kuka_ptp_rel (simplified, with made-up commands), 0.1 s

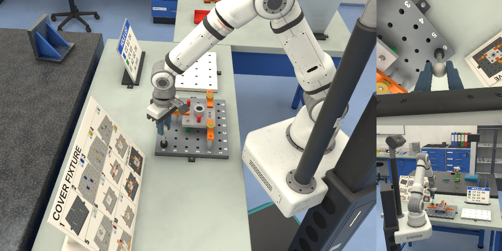R joints -62 30 110 0 40 36, 291 440 957, 0 0 -100, -44 90 0, 24. Torso joints 543. Base. Camera -497 773 1816, 63 -34 -70, -44 -90 4

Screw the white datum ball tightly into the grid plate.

PTP_REL {A1 -0.14, A2 0.03, A3 -0.05, A4 -0.20, A5 0.18, A6 13.15}
GRIP(16.3)
